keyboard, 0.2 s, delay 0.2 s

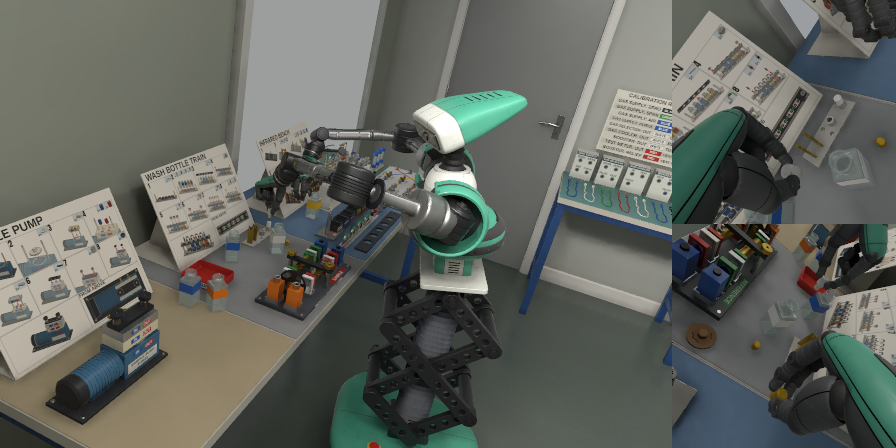R 5 745 1803, 0 100 1, -41 1 -91, 4, tips 15 36 124, 23 55 125, 5 56 125, -10 43 56, -22 41 51. L -85 717 1592, -2 100 1, 60 2 -80, 2, tips 15 -34 124, 16 -60 125, 7 -44 64, -10 -41 56, -22 -41 51. Base. Camera 882, 7 42 91, 99 -17 0

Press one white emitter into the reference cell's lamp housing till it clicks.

R> x4 thumb -2 0 -1 L> d10 s50 x2
